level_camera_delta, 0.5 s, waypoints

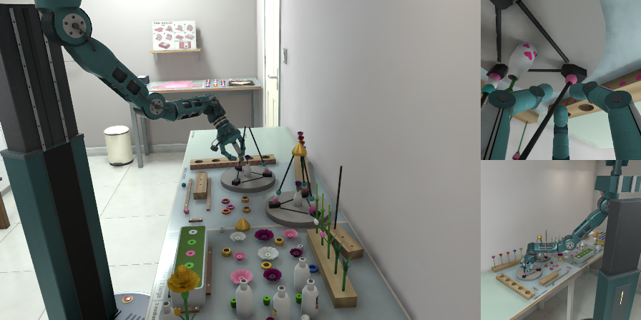R -22 532 1403, 35 90 25, -39 -10 91, 25, tips 0 -20 153, 18 10 152, -18 10 153. Base. Camera 620, -1 36 93, 100 3 0

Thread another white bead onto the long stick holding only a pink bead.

R470480470500500500504t500498500i502501500m498501500 B500500500
